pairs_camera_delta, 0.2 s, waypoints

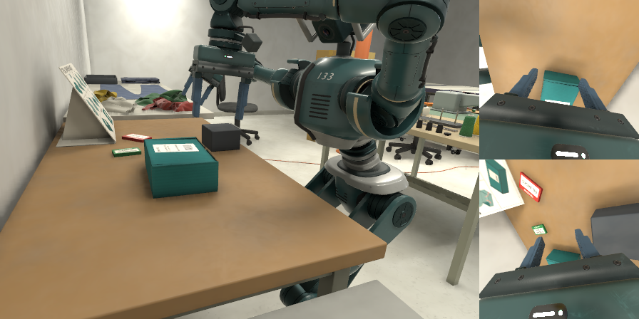R -168 -224 1113, -50 86 9, 79 41 45, 60. L -43 -95 620, -12 95 27, -93 -1 -38, 80. Base. Camera 319, 4 -95 -31

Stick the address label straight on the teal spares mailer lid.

R: position x=+7 y=-9 z=+26 rotation rx=+0.4 ry=+0.1 rz=-0.1 | L: position x=+0 y=+0 z=+0 | base forward=+0 left=+0 turn_left=+0.0
